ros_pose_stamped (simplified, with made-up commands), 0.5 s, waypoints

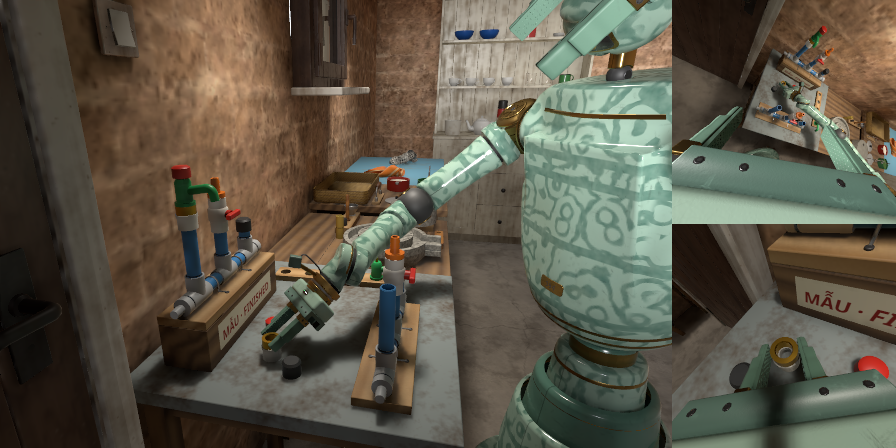R 702 -81 782, 79 20 -58, 24 -97 1, 37. L 436 237 1285, 48 -48 -73, -32 -87 36, 110. Base. Camera 729 627 1242, -21 -93 -31, -98 22 -1
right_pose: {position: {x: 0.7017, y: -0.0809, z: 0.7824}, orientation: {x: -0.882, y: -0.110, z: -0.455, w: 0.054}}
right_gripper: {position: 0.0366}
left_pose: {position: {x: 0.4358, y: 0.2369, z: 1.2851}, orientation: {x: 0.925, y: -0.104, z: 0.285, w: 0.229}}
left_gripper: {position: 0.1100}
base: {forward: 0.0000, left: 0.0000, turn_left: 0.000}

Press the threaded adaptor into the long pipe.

right_pose: {position: {x: 0.6985, y: -0.0796, z: 0.8293}, orientation: {x: -0.882, y: -0.112, z: -0.454, w: 0.055}}
right_gripper: {position: 0.0000}
left_pose: {position: {x: 0.4355, y: 0.2368, z: 1.2853}, orientation: {x: 0.925, y: -0.104, z: 0.285, w: 0.229}}
